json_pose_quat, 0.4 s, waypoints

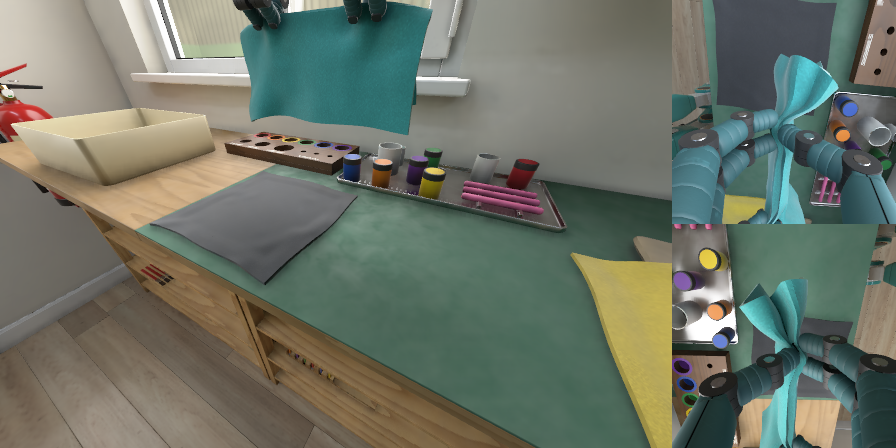R 479 132 262, 1 0 -100, -100 -1 -1, 0, tips 0 4 141, 12 19 145, -12 21 146. L 479 256 263, 0 0 -100, 100 -2 0, 0, tips 0 4 141, 12 -13 145, -12 -12 145. Base. Head 25 35. Camera 188 37 211, 74 35 -57, 42 -91 0
{"right": {"position": [0.479, 0.132, 0.262], "rotation": [0.004, -0.711, 0.704, -0.002], "gripper": 0.000, "thumb": [0.000, 0.004, 0.141], "index": [0.012, 0.019, 0.145], "middle": [-0.012, 0.021, 0.146]}, "left": {"position": [0.479, 0.256, 0.263], "rotation": [0.002, 0.713, 0.701, 0.000], "gripper": 0.000, "thumb": [0.000, 0.004, 0.141], "index": [0.012, -0.013, 0.145], "middle": [-0.012, -0.012, 0.145]}, "base": [0.000, 0.000, 0.000], "head": [0.436, 0.611]}

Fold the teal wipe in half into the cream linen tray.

{"right": {"position": [0.479, 0.133, 0.262], "rotation": [0.003, -0.711, 0.703, -0.002], "thumb": [0.000, 0.024, 0.126], "index": [0.012, -0.001, 0.137], "middle": [-0.012, -0.003, 0.137]}, "left": {"position": [0.480, 0.257, 0.263], "rotation": [0.002, 0.713, 0.702, -0.001], "thumb": [0.000, -0.017, 0.128], "index": [0.012, 0.010, 0.134], "middle": [-0.012, 0.009, 0.135]}, "base": [0.003, 0.056, 0.001], "head": [0.433, 0.611]}
